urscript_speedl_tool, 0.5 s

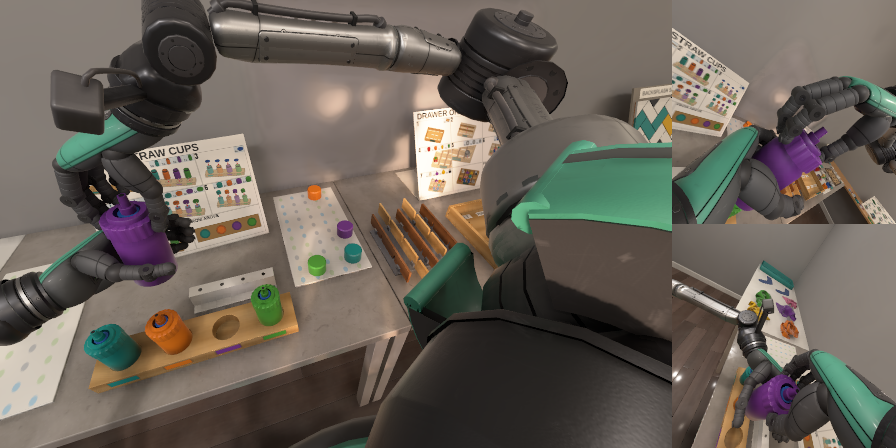R -247 224 245, -8 100 -4, -100 -8 3, 51, tips 16 15 124, 21 80 125, 4 80 125, -13 73 121, -27 76 109. L -218 277 251, 99 6 13, 13 -2 -99, 65, tips 15 -7 124, 21 -87 125, 4 -87 125, -12 -87 122, -28 -89 109. Base. Head -44 42. Camera 613, 1 68 73, 100 -1 0

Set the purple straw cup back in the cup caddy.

speedl(in_tool([-0.003, -0.020, -0.003, 0.00, 0.00, 0.00]), a=5) # right
rq_move(161) # right
set_thumb([-0.003, -0.001, 0.000]) # right
set_index([0.002, 0.002, 0.001]) # right
set_middle([0.000, 0.000, 0.000]) # right
set_ring([0.002, -0.002, 0.000]) # right
set_little([0.000, 0.000, 0.000]) # right
speedl(in_tool([-0.002, 0.000, -0.135, 0.00, 0.00, 0.00]), a=5) # left
rq_move(37) # left
set_thumb([0.000, 0.010, 0.000]) # left
set_index([0.000, -0.008, 0.000]) # left
set_middle([0.000, -0.010, 0.000]) # left
set_ring([0.000, -0.008, 0.000]) # left
set_little([0.000, -0.010, -0.004]) # left
set_base([0.000, 0.000, 0.000])
set_head([0.00, 0.00])
